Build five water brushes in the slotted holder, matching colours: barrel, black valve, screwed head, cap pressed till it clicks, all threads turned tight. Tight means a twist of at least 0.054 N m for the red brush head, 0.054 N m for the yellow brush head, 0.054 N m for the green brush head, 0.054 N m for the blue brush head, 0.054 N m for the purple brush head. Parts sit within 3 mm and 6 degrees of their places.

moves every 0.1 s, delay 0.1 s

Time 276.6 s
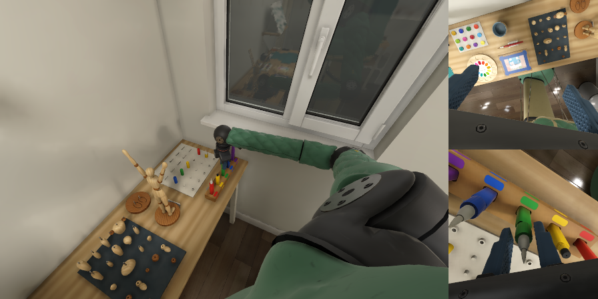C544 R497693414500600500549500413029e612622361 L362529281500600500580500560110e330497160 E463543

R501498499500442500500
R500499499500442500500
R500498499500443500500
R500498499499443500500
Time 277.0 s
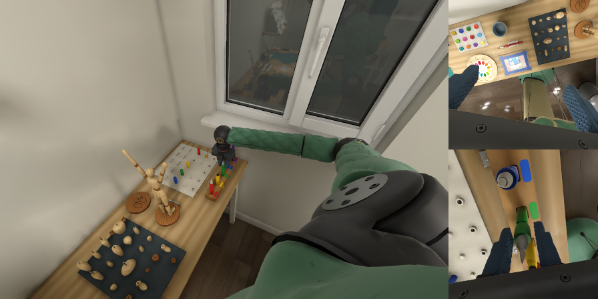C544 R497693415500600501597500476029e612616365 L362529281500600500580500560110e330497160 E463543

R500498499499443500500
R501498499500442500500e496489510
R501498499500443500500
R500498499500442500500
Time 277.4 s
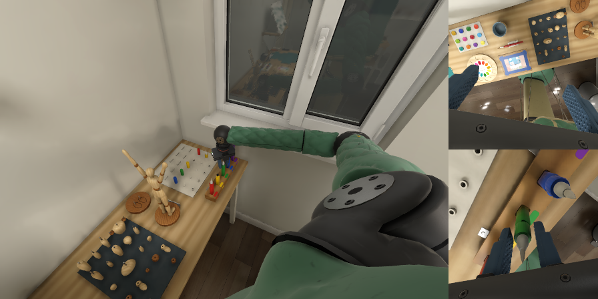C544 R498692414500600500584500554029e613611368 L362529281500600500580500560110e330497160 E463543

R500498499500442500500
R500499499500443500500
R501498499500442500500
R500499498500442500500
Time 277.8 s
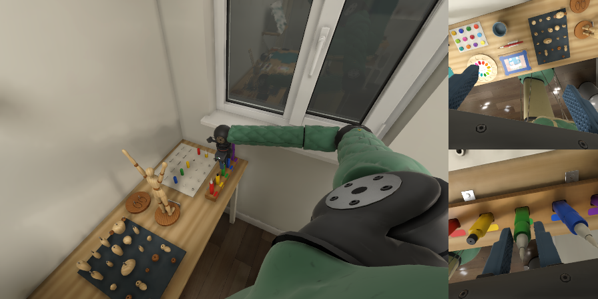C544 R497692414500600500518500598029e612607370 L362529281500600500580500560110e330497160 E463543

R500498499500443500500
R500499499500442500500e493493507
R500498500500442500500
R501498499500442500500
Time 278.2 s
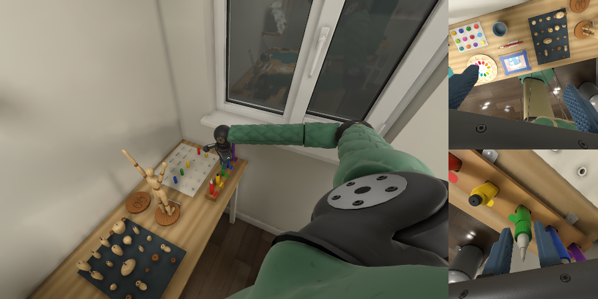C544 R497693415500600500440500580029e612603372 L362529281500600500580500560110e330497160 E463544

R501498498500444500500
R501498499500444500500
R500498499500453500500
R500499499500467500489
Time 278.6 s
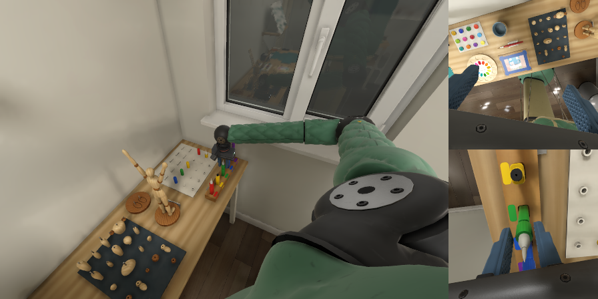C544 R498692415500600500401500514029e612601373 L362529281500600500580500560110e330497160 E463543

R500498499500493500500
R500498499500517500500
R500499499500538500500e495506501
R500499499500551500500
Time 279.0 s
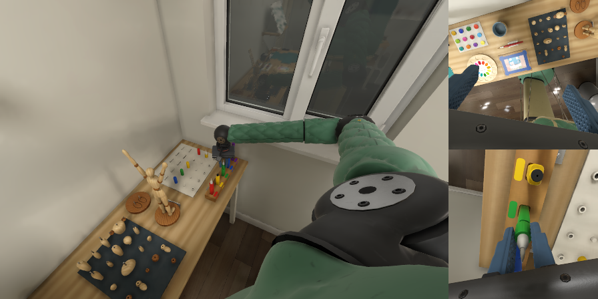C544 R498692414500600500401500514020e612601373 L362529281500600500580500560110e330497160 E463543

R500499499500556500497
R500499499500558500500
R500499499500558500500
R501500499500558500500
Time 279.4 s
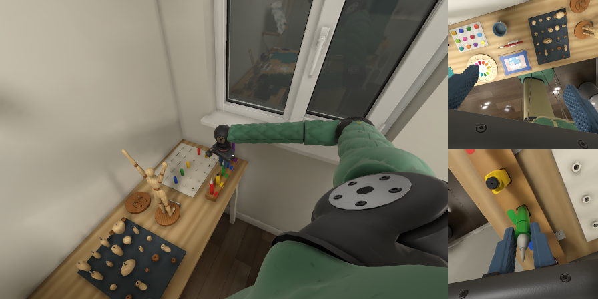C544 R497692415500600500440500580020e612604372 L362529281500600500580500560110e330497160 E463543

R501499499500557500500
R500499499500557500500
R500499499501558499500e494511498
R500500498501558499500
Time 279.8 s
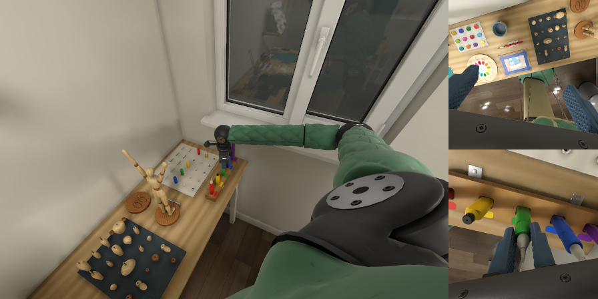C544 R497692415500600500516500599020e612608370 L362529281500600500580500560110e330497160 E463543

R500499499500558500500
R500499499500558500500
R501499499500557500500
R501499499501557500500
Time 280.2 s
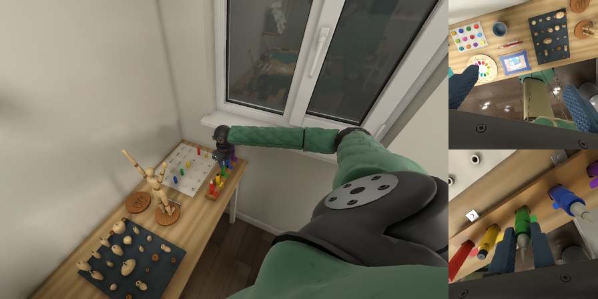C544 R497693415500600500583500555020e612612367 L362529281500600500580500560110e330497160 E463543

R500499499501558500500e495514495
R500499499500559500500
R500499499500558500500
R501499499500557500500
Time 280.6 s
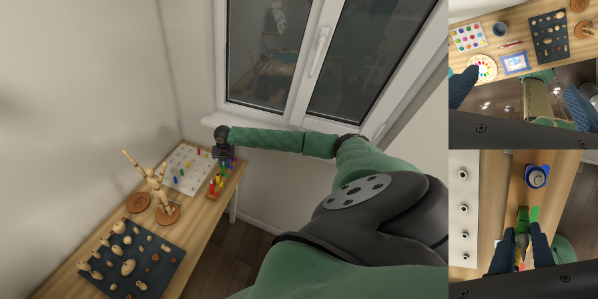C544 R497693415500600500597500478020e612617365 L362529281500600500580500560110e330497160 E463543

R500499499501558500500
R500499499501558500500e492518493
R500499499500557500500
R501499499500556500500
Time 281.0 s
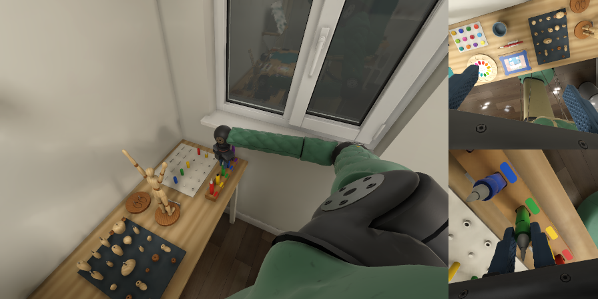C544 R497693415500600500550500413020e611624361 L362529281500600500580500560110e330497160 E463543

R501500499500546500500
R500499499500532500508
R500499499500508500500
R500498499501484500500e496495507
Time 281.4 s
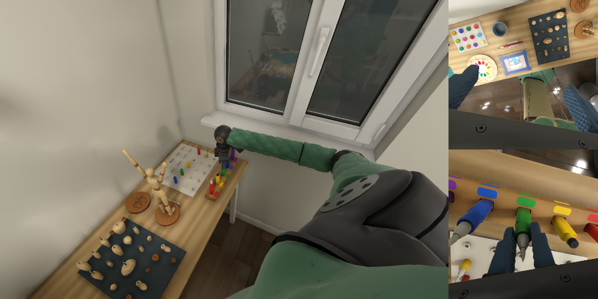C544 R497693415500600499495499400021e610629358 L362529281500600500580500560110e330497160 E463543

R501497499501462500500
R501497499500449500500
R501499499500442500500
R500498500500443500500
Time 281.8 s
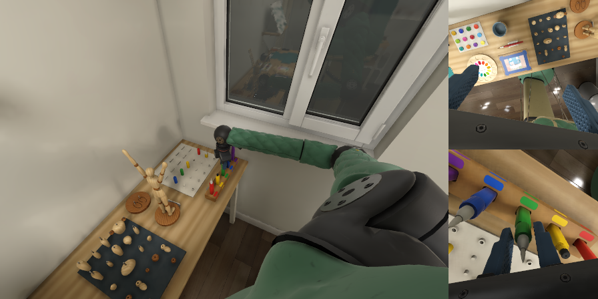C544 R497693414500600500549500413028e612622362 L362529281500600500580500560110e330497160 E463543

R500498499500442500500e496486512
R500498499500442500500
R501499499500443500500
R500499499500443500500
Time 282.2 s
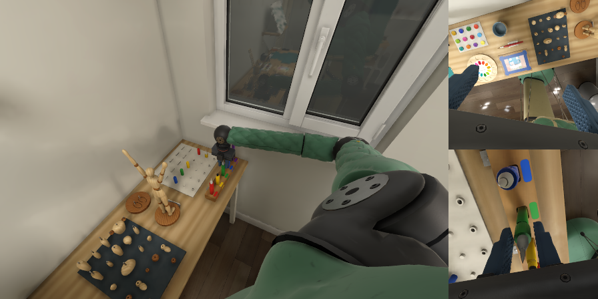C544 R497693414500600500597500477028e612616365 L362529281500600500580500560110e330497160 E463543

R501498499500443500500
R501498499500442500500
R500498499500443500500
R500498499500442500500e494491509
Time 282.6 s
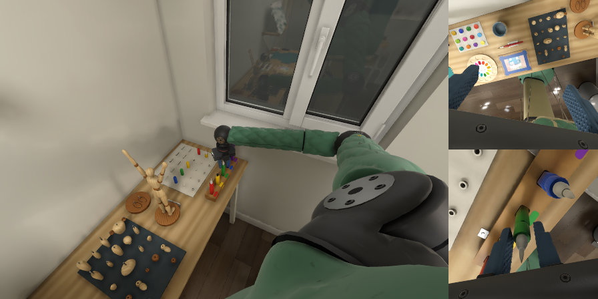C544 R498693415500600500584500555028e613611368 L362529281500600500580500560110e330497160 E463543

R500498499500443500500
R500498499500442500500
R500499498500443500500
R500498499500443500500
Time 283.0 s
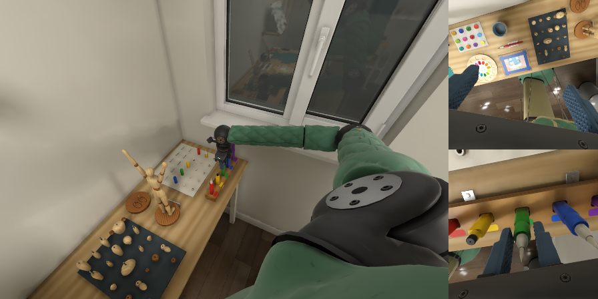C544 R497693414500600500518500598028e613607370 L362529281500600500580500560110e330497160 E463543

R501498499500442500500
R500498499500442500500
R500499499500442500500e493493507
R500499499500443500500
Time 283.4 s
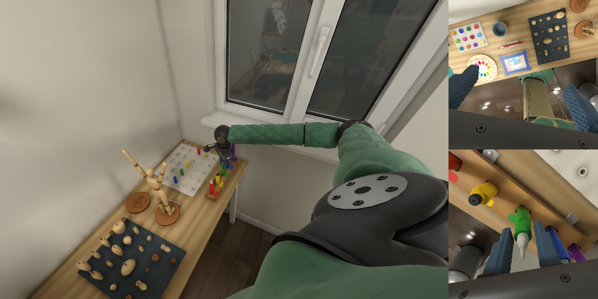C544 R497692414500600500441500581028e612603372 L362529281500600500580500560110e330497160 E463543

R501498500500442500500
R501498499500444500500
R501498499500454500500
R500498498500466500500
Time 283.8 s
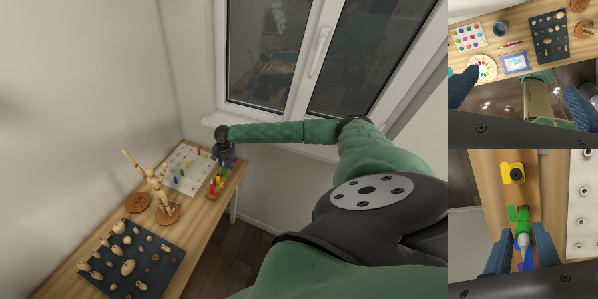C544 R498693415500600500401500514028e612600373 L362529281500600500580500560110e330497160 E463543

R500498498500481500500
R500498499
hold
hold
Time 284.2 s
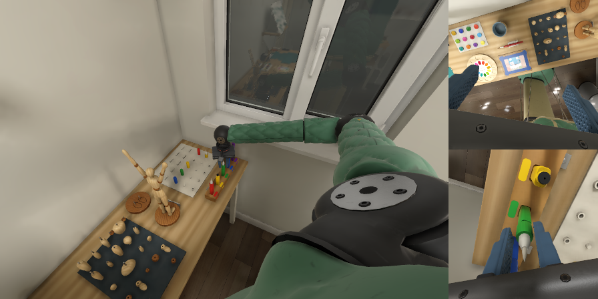C544 R498693415500600500400500491028e612600374 L362529281500600500580500560110e330497160 E463543

R500499499501512500490
R500499499501525500500
R500499498500540500500
R500498499500550500500e495508500
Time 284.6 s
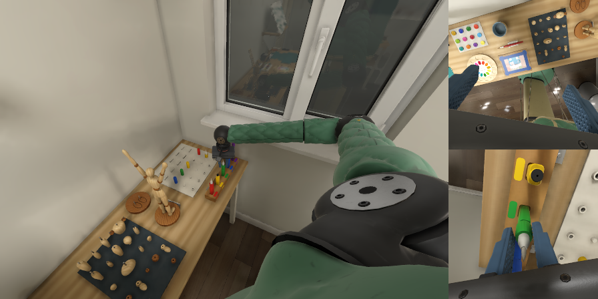C544 R497693414500600500401500513020e612601373 L362529281500600500580500560110e330497160 E463543

R501499499500556500500
R501499499500557500497
R500499499500558500500
R500499499500558500500
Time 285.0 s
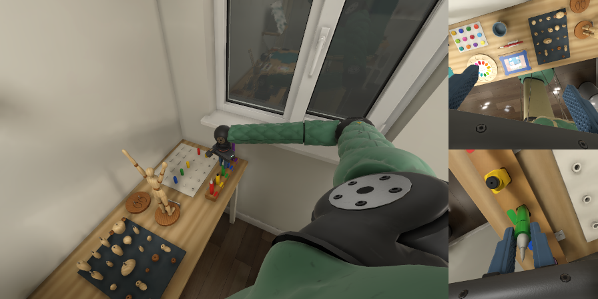C544 R498693415500600500440500580020e612604372 L362529281500600500580500560110e330497160 E463543

R500499499500558500500
R500499499500559500500
R500499499500558499500e494511498
R500499499501558499500
